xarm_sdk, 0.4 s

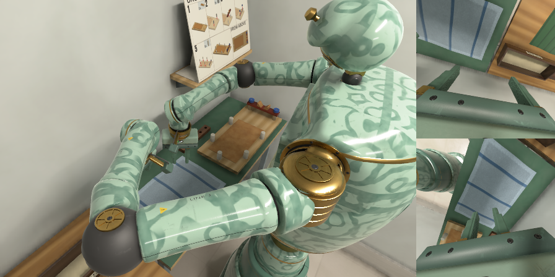R 420 63 222, -1 -1 -100, 82 57 -1, 31. L 467 238 261, 26 0 -97, 0 100 0, 110. Base. Camera 67 578 882, 33 -67 -67, -87 -49 6
right.set_servo_cartesian([419.6, 62.9, 222.2, -179.5, 0.1, 125.0])
right.set_gripper_position(239)
left.set_servo_cartesian([467.0, 238.4, 261.4, -179.9, 15.0, -179.9])
left.set_gripper_position(850)
base.move(0.0, 0.0, 0.0)

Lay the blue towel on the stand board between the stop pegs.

right.set_servo_cartesian([419.6, 62.7, 222.1, -179.5, 0.1, 125.1])
left.set_servo_cartesian([467.2, 238.5, 261.3, -179.9, 15.0, -179.9])
base.move(-9.5, 3.5, -3.3)
